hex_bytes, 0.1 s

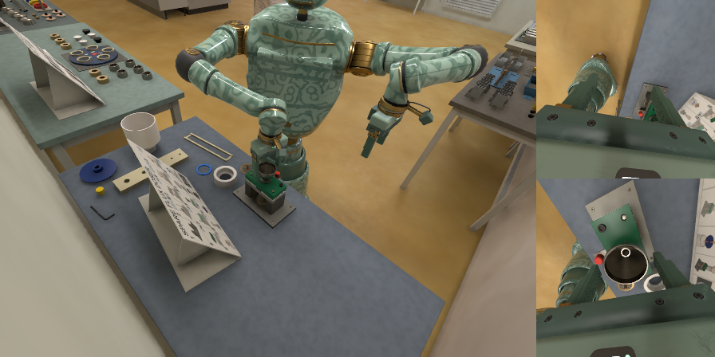R 40 609 626, 0 100 0, -81 0 -58, 82. L 343 465 590, 0 100 0, -70 0 -71, 81. Base. Camera 792, 5 73 69, 100 -7 0

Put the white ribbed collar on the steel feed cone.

7C981472F801801787423800800800800800800429800800800
